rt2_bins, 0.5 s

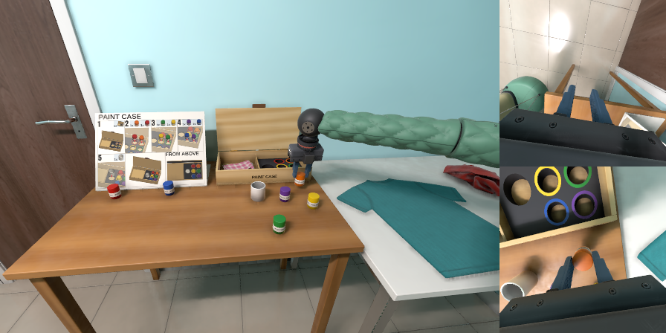R 757 -374 869, 17 -3 -99, -16 -99 0, 35. L 741 563 963, 0 1 -100, 98 -19 0, 29. Base. Camera 150 -22 1244, 86 -22 -45, -24 -97 0

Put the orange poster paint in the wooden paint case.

0 184 112 169 128 128 128 182 128 128 128 128 128 128 189 128 128 128
